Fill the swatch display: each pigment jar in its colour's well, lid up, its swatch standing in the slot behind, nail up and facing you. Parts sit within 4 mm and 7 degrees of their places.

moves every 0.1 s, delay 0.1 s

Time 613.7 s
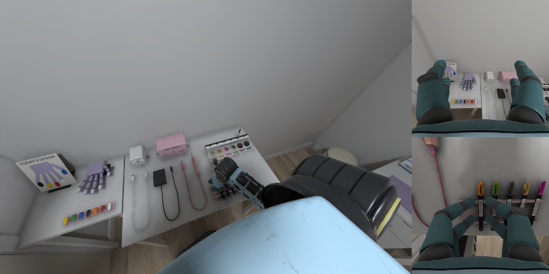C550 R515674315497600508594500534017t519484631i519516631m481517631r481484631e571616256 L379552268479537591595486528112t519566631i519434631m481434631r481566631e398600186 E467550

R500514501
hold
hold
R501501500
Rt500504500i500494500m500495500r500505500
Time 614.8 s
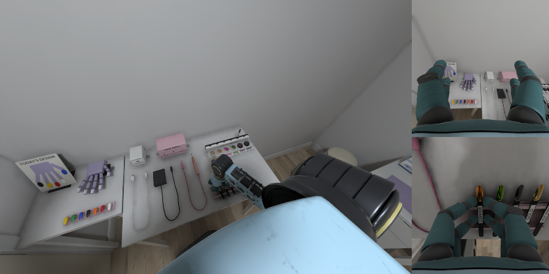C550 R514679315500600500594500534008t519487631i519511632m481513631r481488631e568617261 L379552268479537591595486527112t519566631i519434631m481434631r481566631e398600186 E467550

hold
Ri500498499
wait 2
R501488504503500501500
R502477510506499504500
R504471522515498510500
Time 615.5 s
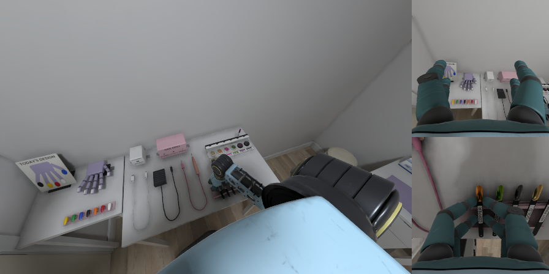C550 R514678316499600501594500534009t519487631i519511631m481512631r481488631e568617261 L379552268479537591595486527112t519566631i519434631m481434631r481566631e398600186 E467550

R506472534523497515500
R508474544529497519500
R508474549533496521500
R508475550534496522500e528481482
R508475551536497521500e524483485
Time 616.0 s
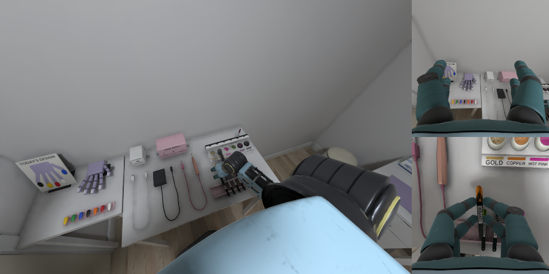C550 R516667331478592532591508540009t519487631i519511631m481512631r481488631e576613256 L379552268479537591595486527112t519566631i519434631m481434631r481566631e398600187 E467550

R508475552537498520500e516487488
R508475552537500518500e506494489
R508476552538503516500e491503489
R507477551538507513500e474513489
R506478549538511510500
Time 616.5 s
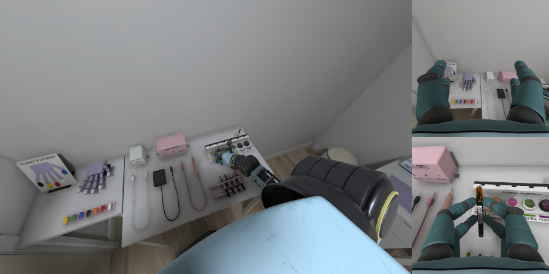C550 R518657353458558570589510545009t519487631i519511631m481512631r481488631e582609252 L379552268479537591595486527112t519566631i519434631m481434631r481566631e398600186 E467550

R504480547537513508500
R500484544534512507500
R496489541531510507500
R493495535525507507500
R492500528520504506500
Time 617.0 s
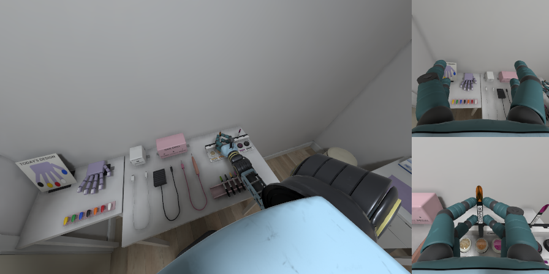C550 R519649372466515593594501534009t519487631i519511631m481512631r481488631e564617251 L379552268479537591595486528112t519566631i519434631m481434631r481566631e398600187 E467550

R494504518
R497505509
R499504503502500501500
hold
hold
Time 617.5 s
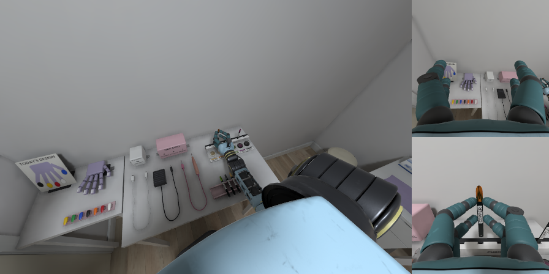C550 R517650378468500595595500532009t519487631i519511631m481512631r481488631e555620258 L379552268479537591595486527112t519566631i519434631m481434631r481566631e398600186 E467550

R501500500
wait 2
R501505500500500501500
R501511500500500502500
R501514500
R501515500500501502500
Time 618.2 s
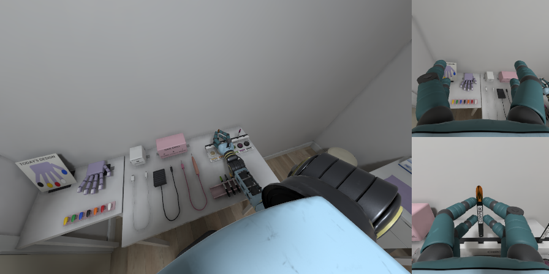C550 R517652379468500595595501532009t519487631i519511631m481512631r481488631e555620260 L379552268479537591595486527112t519566631i519434631m481434631r481566631e398600186 E467550

R501513500
R501512500
R501513500
R501515500
R501517500
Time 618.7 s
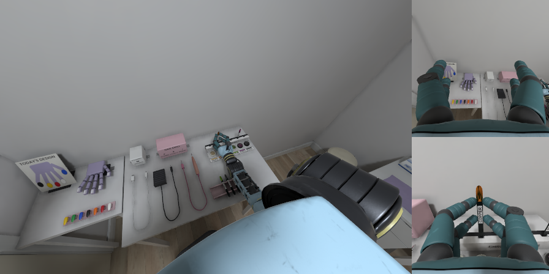C550 R517657379469499595595502531009t519487631i519511631m481512631r481488631e553621263 L379552268479537591595486527112t519566631i519434631m481434631r481566631e398600186 E467550

R501518499
R501513499
hold
hold
hold
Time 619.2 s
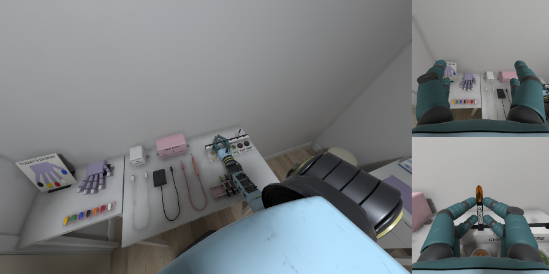C550 R517663379469499595595502531009t519487631i519511631m481512631r481488631e552621265 L379552268479537591595486527112t519566631i519434631m481434631r481566631e398600186 E467550

hold
Ri500499500m500499500r500501500
Rt500499500i500500501m500501500r500501500
Rt500498500i500502500m500502500r500498500
Rt500496500i500504500m500504500r500496500
hold
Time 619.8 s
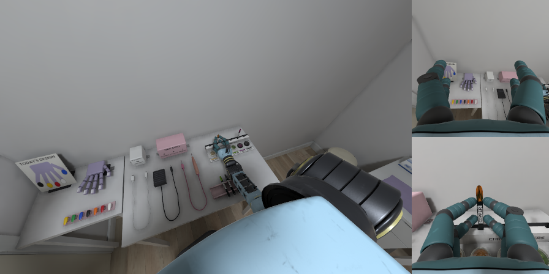C550 R517663379469500595595502531010t519486631i519512632m481513631r481487631e552621265 L379552268479537591595486527112t519566631i519434631m481434631r481566631e398600186 E467550

Rt500498500i500504500
Ri500503499
hold
R503499493498499499500i500501499
R507497480493499498500
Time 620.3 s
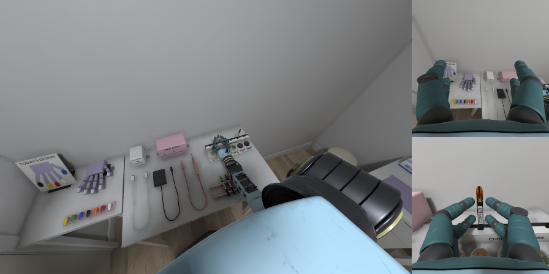C550 R517663378468500595595502532018t519483631i519517631m481516631r481484631e552621265 L379552268479537591595486527112t519566631i519434631m481434631r481566631e398600186 E467550

R510497465486497496500
R511498451478494494500
R510500443471491491500
R507502438466490490500
R504504436463491488500e554471473
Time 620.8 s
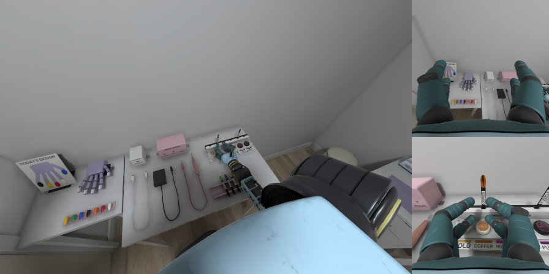C550 R521663361463531588592504538018t519483631i519517631m481516631r481484631e567615248 L379552268479537591595486527112t519566631i519434631m481434631r481566631e398600187 E467550

R501505434462494486500e542474479
R501506433462497484500e527480483
R501506434462500482500
R502506435463501481500
R502505438464502480500
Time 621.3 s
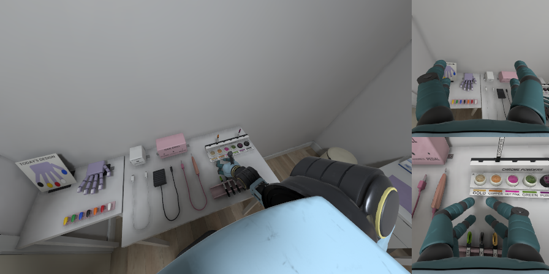C550 R521666337469573562592506539018t519483631i519517631m481516631r481484631e577608241 L379552268479537591595486527112t519566631i519434631m481434631r481566631e398600187 E467550

R502505446469502482500
R502504458476502486500
R502503471484501491500
R503502483491501495500
R502501490
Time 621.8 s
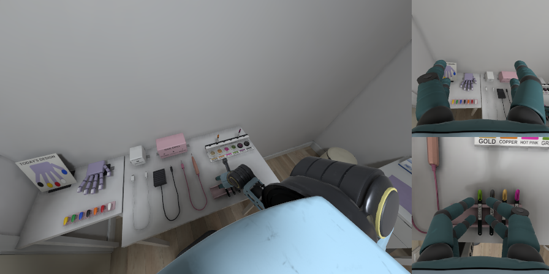C550 R522668318487594533593500536018t519483631i519517631m481516631r481484631e574609239 L379552268479537591595486528112t519566631i519434631m481434631r481566631e398600187 E467550

hold
hold
hold
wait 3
R500505502494500498500
R499510505487500495500e490515527
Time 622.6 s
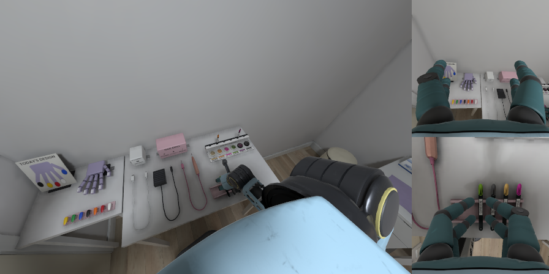C550 R522668316489595530593500535018t519483631i519517631m481516631r481484631e574609239 L379552268479537591595486527112t519566631i519434631m481434631r481566631e398600187 E467550

R498514507481500493500e483521539
R498516508478500492500e479521544
R498518507480500493500e479517539
R498520505484500494500
R499518503
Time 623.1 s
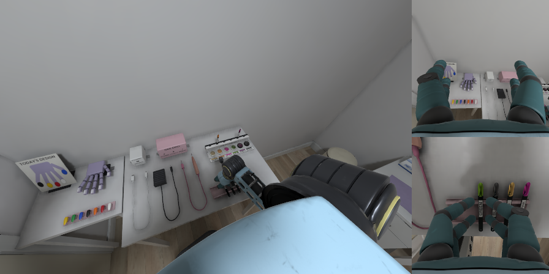C550 R522674318496600508594500535018t519483631i519517631m481516631r481484631e568616251 L379552268479537591595486528112t519566631i519434631m481434631r481566631e398600186 E467550

R500514500
hold
hold
R501501500500500500500
Rt500506500i500496500m500495500r500505500
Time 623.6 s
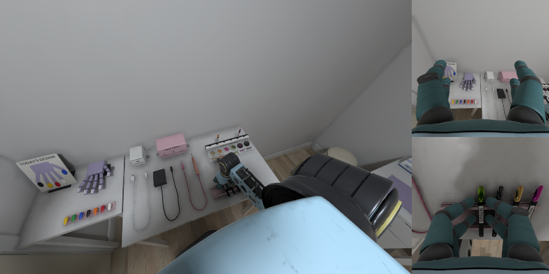C550 R521679318500600500594500535018t519483631i519517631m481516631r481484631e565618256 L379552268479537591595486527112t519566631i519434631m481434631r481566631e398600186 E467550

hold
Rt500506500i500496500m500495500r500505500
Rt500506500i500496500m500494500r500505500
Rt500502500i500498500m500499500r500501500
Rt500501499m500498499r500502499
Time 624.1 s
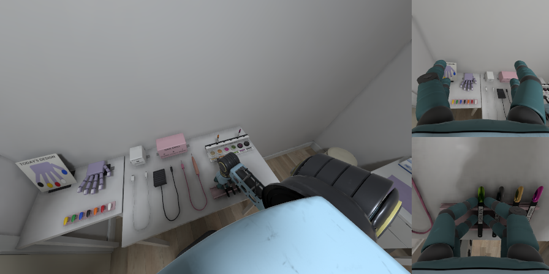C550 R521679318500600500594500535009t519489632i519514631m481512632r481488632e565618256 L379552268479537591595486527112t519566631i519434631m481434631r481566631e398600186 E467550

Ri500499499
hold
Ri500498499
hold
hold
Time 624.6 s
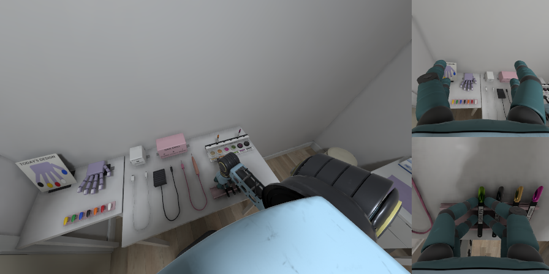C550 R521679318500600500594500535009t519489631i519514631m481512631r481488631e565618256 L379552268479537591595486527112t519566631i519434631m481434631r481566631e398600186 E467550

R502489503502500501500
R504478509506501502500
R510472523516501504500
R515472536526502507500
R520474547533502509500
R521474552537502510500e523486480
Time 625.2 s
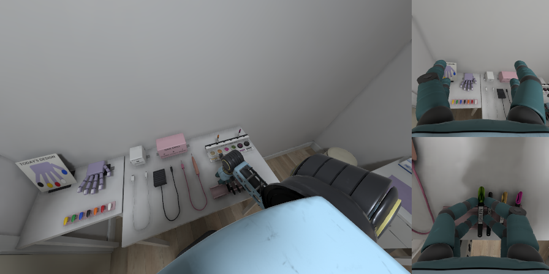C550 R524672325496599513594499534009t519489631i519514631m481512631r481488631e568616253 L379552268479537591595486527112t519566631i519434631m481434631r481566631e398600186 E467550

R522475554538502511500
R522475555539502511500
R522475556539501512500
R523476556539501512500
R523476556539500513500
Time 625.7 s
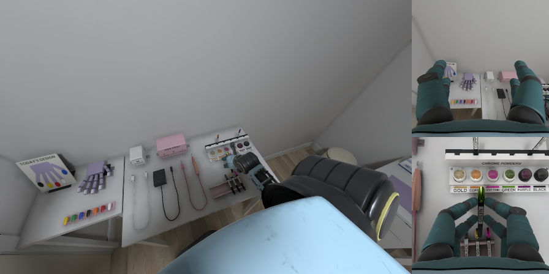C550 R531662347484579559595496530009t519489631i519514631m481512631r481488631e575612247 L379552268479537591595486527112t519566631i519434631m481434631r481566631e398601186 E467550

R523477556538499514500
R522478556538498514500
R520479554537497514500
R515483551534498513500
R508488546530498512500
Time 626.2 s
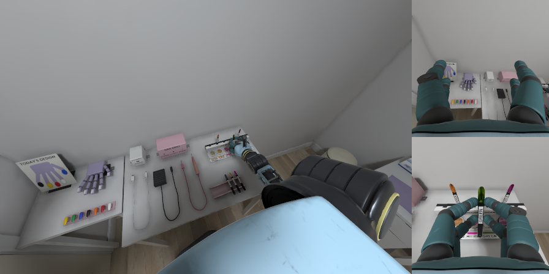C550 R539653370472536589595498531009t519489631i519514631m481512631r481488631e577612251 L379552268479537591595486527112t519566631i519434631m481434631r481566631e398600187 E467550

R501494538524499510500
R497499530519500507500
R496502518512500504500
R498504509
hold
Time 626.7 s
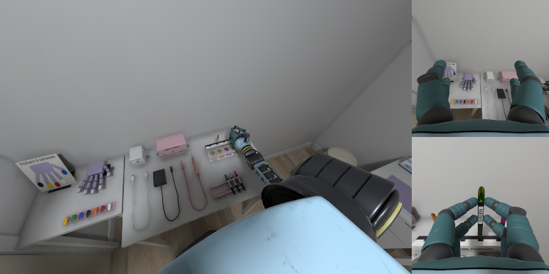C550 R540649385468502595595500532009t519489631i519514631m481512631r481488631e572616265 L379552268479537591595486527112t519566631i519434631m481434631r481566631e398600186 E467550

R501502500
hold
hold
hold
R500505499500500499500
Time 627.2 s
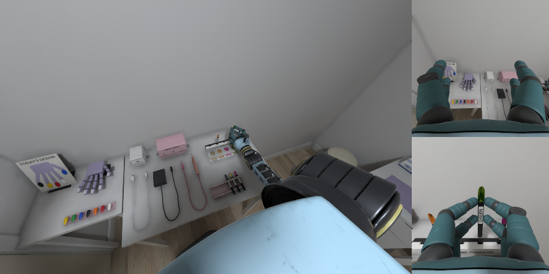C550 R540650386468500595595499532009t519489631i519514631m481512631r481488631e571616267 L379552268479537591595486527112t519566631i519434631m481434631r481566631e398600186 E467550

R499510499500500498500
R499513499500500497500
R500513499e491504503
R501512499e492503503
R501511499e493503504
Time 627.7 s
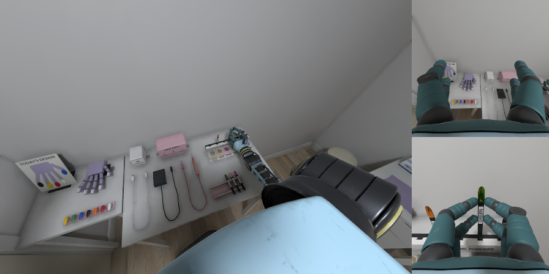C550 R539655386468501595595497532009t519489631i519514631m481512631r481488631e569617268 L379552268479537591595486527112t519566631i519434631m481434631r481566631e398600186 E467550

R501513499e494502505
R500515499e494502507
R500517500e493502509
R500517500e493501510
R501513499e495501507
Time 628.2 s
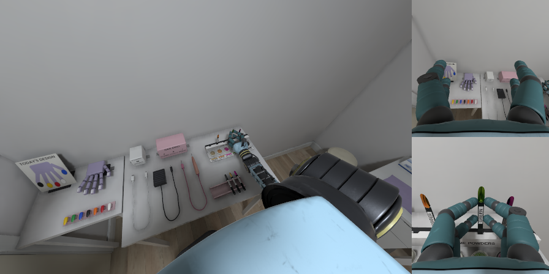C550 R539660386468501595595497532009t519489631i519514631m481512631r481488631e567617270 L379552268479537591595486527112t519566631i519434631m481434631r481566631e398600186 E467550

R501507499e497500504
Re499500501
hold
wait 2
Ri500499500m500499500r500501500
Rt500499500i500499500m500501500r500501500
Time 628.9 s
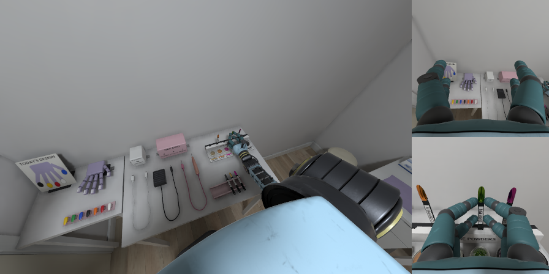C550 R539663386468501595595497532009t519489631i519514631m481512631r481488631e566618272 L379552268479537591595486527112t519566631i519434631m481434631r481566631e398600186 E467550

Rt500498500i500502500m500502500r500498500
Rt500495500i500504500m500504500r500496500
Rt500496500
Ri500501500
Rt500498500
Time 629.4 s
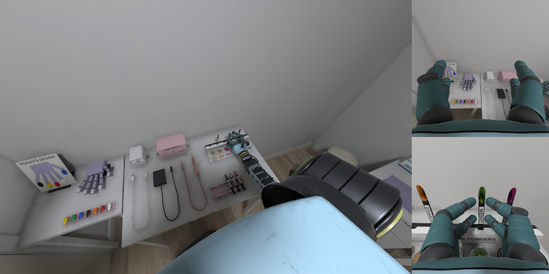C550 R539663386468501595595497532017t519484631i519517631m481516632r481484631e566618272 L379552268479537591595486527112t519566631i519434631m481434631r481566631e398600186 E467550

Rt500499500
R503499492498500499500
R507497479493500498500
R507497463486498496500
R503497449478495494500
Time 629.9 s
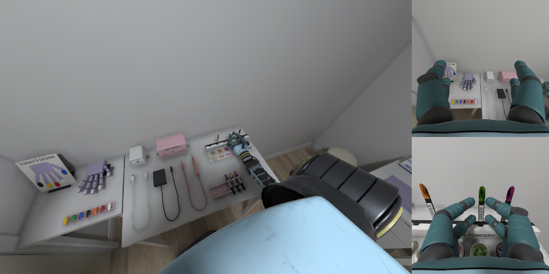C550 R541662381468508594595497533017t519483631i519516631m481517632r481484631e570617265 L379552268479537591595486527112t519566631i519434631m481434631r481566631e398600186 E467550

R496499438471492492500
R489502432465491491500
R484505430462492490500
R482506429461495488500
R481507428462498486500
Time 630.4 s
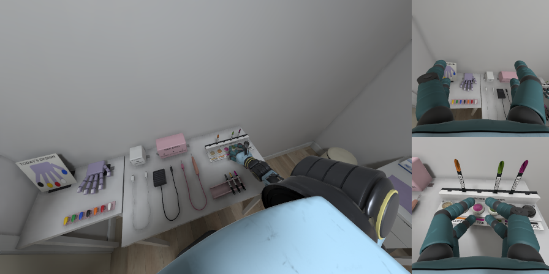C550 R538664359463547580591502541017t519483631i519516631m481517632r481484631e585607253 L379552268479537591595486527112t519566631i519434631m481434631r481566631e398600187 E467550

R481506428463501484500e509488487
R482506429464503483500e499498492
R483506432465504483500e492506498
R486505441469504484500e489510502
R489504453476503488500e489510504
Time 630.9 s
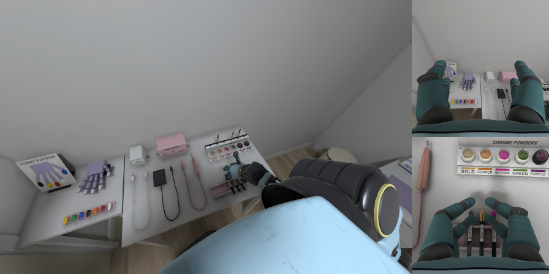C550 R531667330479586547593502537017t519483631i519516631m481517632r481484631e589602247 L379552268479537591595486528112t519566631i519434631m481434631r481566631e398600187 E467550

R493503468483502492500
R497502480
R500501490495501498500
hold
hold
